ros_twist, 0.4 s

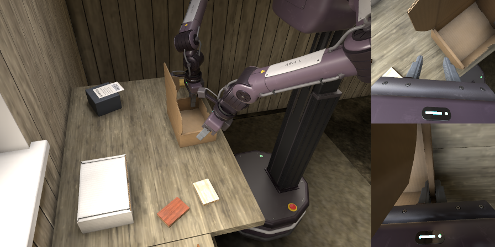R 415 -104 835, 0 0 -100, 3 -100 0, 9. L 451 169 924, 32 -33 -89, -67 -74 3, 44. Base. Camera 686 805 1565, -19 -72 -67, -97 25 1

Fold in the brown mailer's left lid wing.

right_twist: {linear: {x: 0.000, y: 0.001, z: 0.000}, angular: {x: 0.00, y: 0.00, z: 0.00}}
right_gripper: {position: 0.006}
left_twist: {linear: {x: 0.094, y: 0.058, z: 0.021}, angular: {x: -0.58, y: -0.36, z: -1.02}}
left_gripper: {position: 0.044}
cmd_vel: {linear: {x: 0.000, y: 0.000}, angular: {z: 0.000}}
